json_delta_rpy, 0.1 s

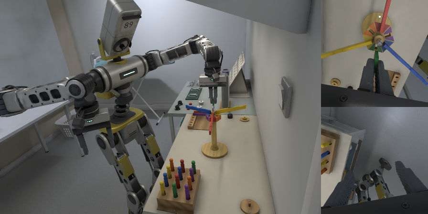R 360 -385 270, 1 -1 -100, -58 -82 0, 74. L 502 133 250, 0 0 -100, -92 -38 0, 5. Base. Camera 910 -649 628, -63 66 -40, 76 64 -13

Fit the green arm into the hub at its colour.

{"left": {"position": {"x": 0.4, "y": -0.9, "z": -3.3}, "grip": 0.00}}
